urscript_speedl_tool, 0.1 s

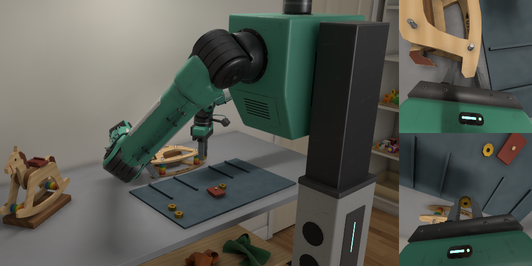R 23 578 1521, 1 100 0, -31 0 -95, 25. L -164 654 1526, 51 83 21, 38 0 -92, 42. Base. Camera 673, 1 31 95, 100 -2 0

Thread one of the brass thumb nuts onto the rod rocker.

speedl(in_tool([-0.236, -0.156, -0.031, 0.00, -0.01, 0.20]), a=5) # right
rq_move(218) # right
speedl(in_tool([-0.002, -0.002, 0.003, 0.00, 0.00, 0.00]), a=5) # left
rq_move(186) # left
set_base([0.000, 0.000, 0.00])
